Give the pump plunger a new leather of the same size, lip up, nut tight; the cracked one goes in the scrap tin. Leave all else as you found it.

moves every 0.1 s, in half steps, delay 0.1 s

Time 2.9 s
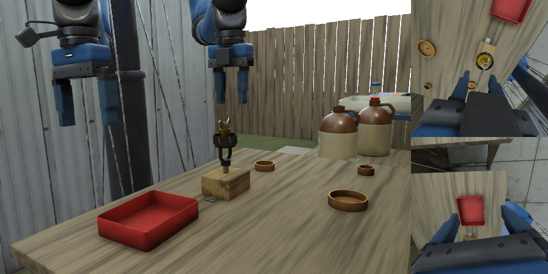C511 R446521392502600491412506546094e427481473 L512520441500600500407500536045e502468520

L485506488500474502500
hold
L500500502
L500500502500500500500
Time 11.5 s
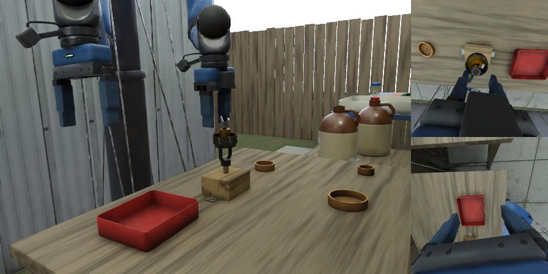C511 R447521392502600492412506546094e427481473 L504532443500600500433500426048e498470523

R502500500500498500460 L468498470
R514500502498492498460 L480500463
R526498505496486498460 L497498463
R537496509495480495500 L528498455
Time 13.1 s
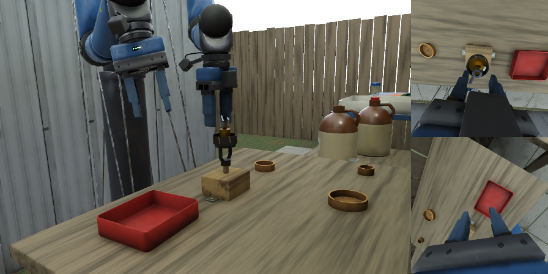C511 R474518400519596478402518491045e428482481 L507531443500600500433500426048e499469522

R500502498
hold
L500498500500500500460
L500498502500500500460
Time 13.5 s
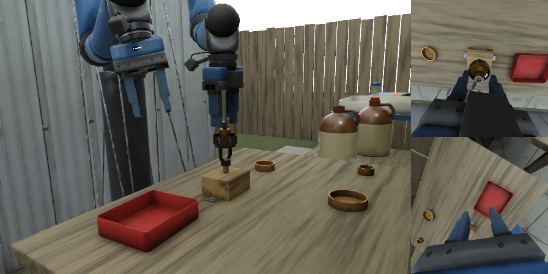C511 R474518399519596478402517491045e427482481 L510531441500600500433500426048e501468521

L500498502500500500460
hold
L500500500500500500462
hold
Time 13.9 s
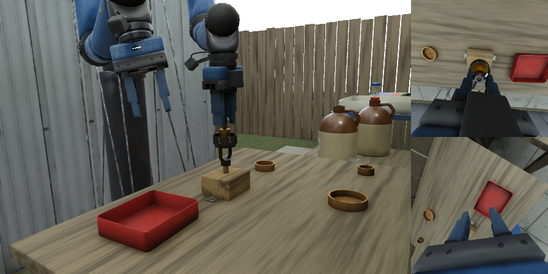C511 R474518400519596478402517491045e427482481 L510531442500600500433500426024e501468521

hold
hold
hold
L500494500
L500488500
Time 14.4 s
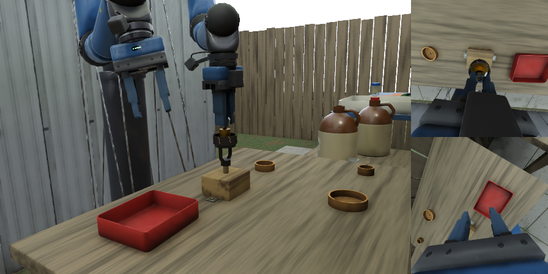C511 R474518399519596478402517491045e427482481 L510531442500600500433500426019e501468521

L500490500
hold
hold
L504470502
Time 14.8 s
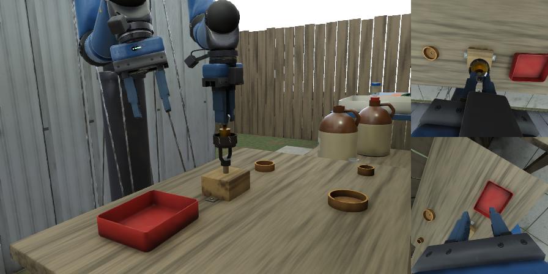C511 R474518399519596478402517491045e427482481 L510529442500600500433500426019e501468521

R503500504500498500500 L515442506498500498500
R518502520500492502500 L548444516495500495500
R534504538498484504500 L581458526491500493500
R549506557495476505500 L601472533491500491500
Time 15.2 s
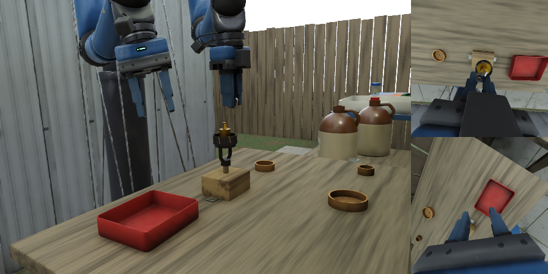C511 R478519404519596478403516484045e427482483 L520518445503600496433499426019e504471525

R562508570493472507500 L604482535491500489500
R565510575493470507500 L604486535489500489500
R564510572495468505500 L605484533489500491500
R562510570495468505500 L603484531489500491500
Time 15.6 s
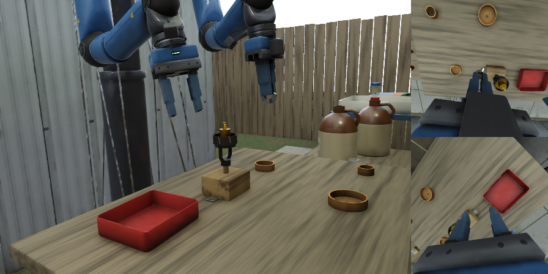C511 R490521418519596478407510464045e426482487 L540515452510599489433498426001e508473531

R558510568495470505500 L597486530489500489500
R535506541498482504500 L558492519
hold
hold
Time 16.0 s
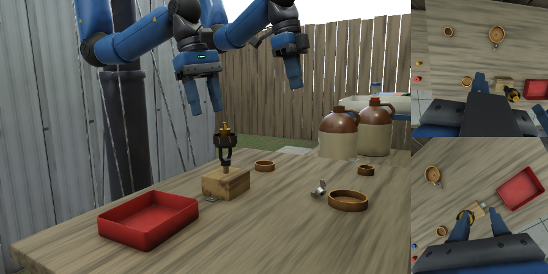C511 R500522429519596478414505449045e426482488 L557512457515597483432498427000e512474536

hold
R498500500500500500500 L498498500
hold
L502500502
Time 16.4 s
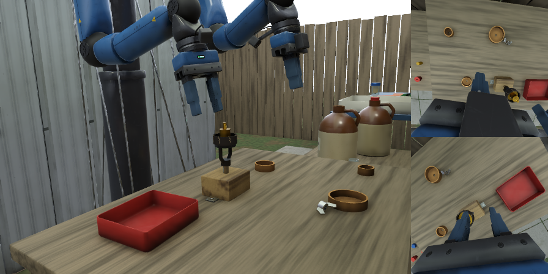C511 R500522429519596478414505449045e426482488 L556512457515597483432498426000e512474536

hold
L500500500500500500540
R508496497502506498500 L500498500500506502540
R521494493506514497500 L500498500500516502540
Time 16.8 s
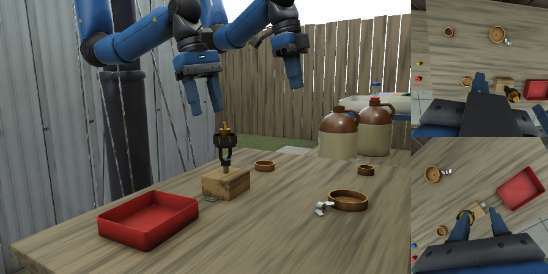C511 R500522429519596478414505449045e426482488 L557512457515597483432498427000e513474536

R534492488511522495500 L502496502500526502540
R542488485515530494500 L504496502500532504540
R547486482515532494500 L504496502500534504540
R547488482515532494500 L502496502500534504529
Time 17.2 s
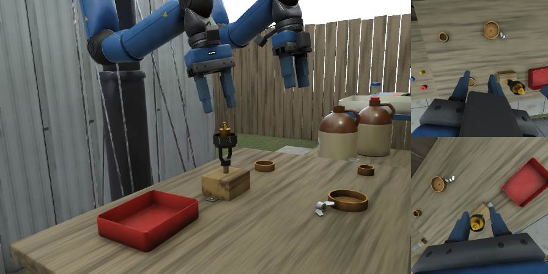C511 R508520426519597483406513467045e433482483 L557512457509598480418496443050e514474536

R544488483515532494500 L502494502498534504500
R544486485515532494500 L502494502498534504500
R544486483515534496500 L501494504498534502500
R546486484515534496500 L501494504496534501500
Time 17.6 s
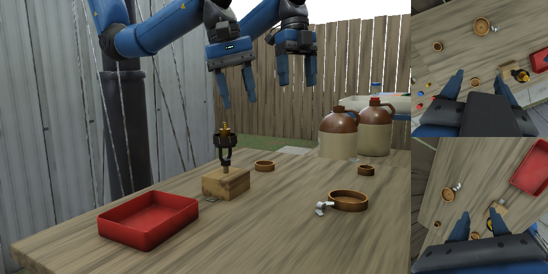C511 R518518422520598490402519494045e443479475 L558511458500598478406493466072e516474537

R546486484515532496500 L502496502496534503500
R546488484516532498500 L502496502494534503500
R546488484516532498500 L502494502494532501500
R544486483514532498500 L501494504494532501500
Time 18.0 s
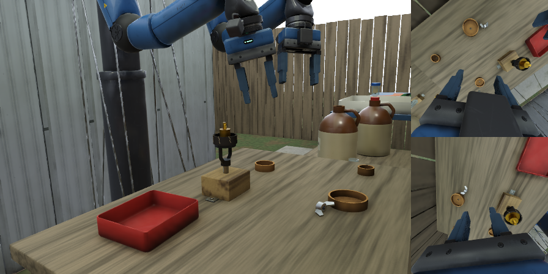C511 R529515418520598497404520521045e453474468 L558510459492596475401490493072e518473537

R544486483514532498500 L501494504492534501500
R544486483514532500500 L501494504492534501500
R544486483516532500500 L502494502492532501500
R546486484516532500500 L502494502490532501500
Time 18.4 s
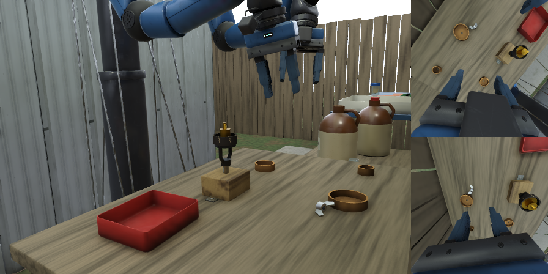C511 R539512415520598503413517547045e463468461 L558508459485595472402490519072e520473537

R546486484514534500500 L502494502490534501500
R544486485514532502500 L502494502490532501500
R544486485516532502500 L502494502488532500500
R544486483516532502500 L501494504488532501500
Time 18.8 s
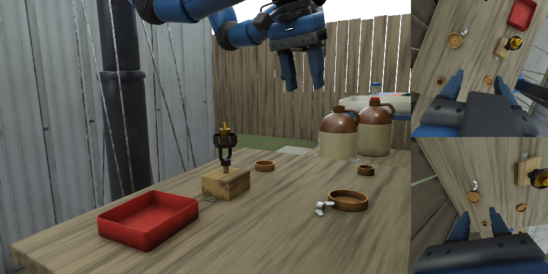C511 R551509411521597511430507571045e474457452 L559507460476592469412493547072e523472537

R538488485512528503500 L501496504490526499500
R530490490510520503500 L502496502492520499500
R517494496506512501500 L500496502496512501500
L500498500498504500500
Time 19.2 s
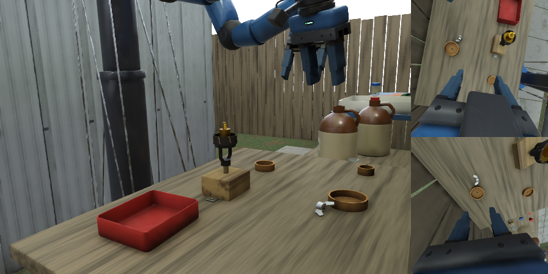C511 R557507408521597515442500581045e480448448 L559506460471590467420496560072e524472538

hold
R498498500
hold
R500504500 L500502500
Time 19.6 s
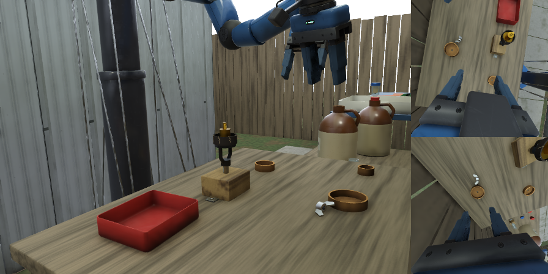C511 R557507408521597515443500582045e481447447 L559506460471590467421497561072e524471537

R500512500e500512500 L500512500e500512500
R500522500e500524500 L500522502e500524500
R500532500e500534500 L500532502e500534500
R500540500e500538500 L500540500e500538500
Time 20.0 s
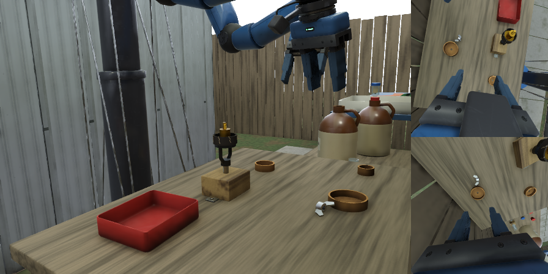C511 R557511408521597515443500582045e481450447 L559510460471590467421497561072e524474538

R500548500e500540500 L500548500e500540500
R500546500e500540500 L500546500e500540500
R500542500e500540500 L500544500e500540500
R500540500e500540500 L498540500e500540500
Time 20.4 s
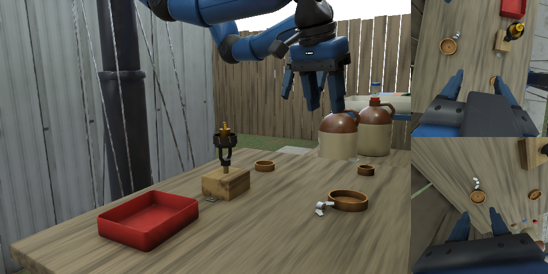C511 R557521408521597515443500582045e481459447 L559520460471590467421497561072e524483538

R500540500e500540500 L498540502e500540500
R500536500e500540500 L500536502e500540500
R500536502e500542500 L500538500e500540500
R500540502e500542500 L500540500e500540500
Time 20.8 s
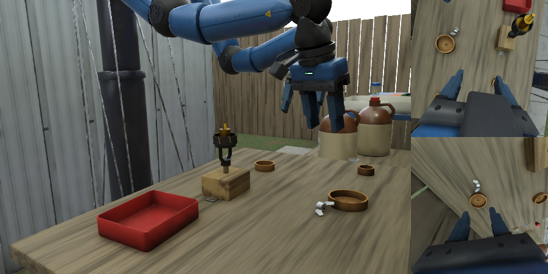C511 R557531408521597515443500582045e481470447 L559531460471590467421497561072e524494538

R500540500e500540500 L500538500e500540500
R500538500e500540500 L500538500e500540500
R498538500e500540500 L500540500e500540500
R498536500e500540500 L500538500e500540500
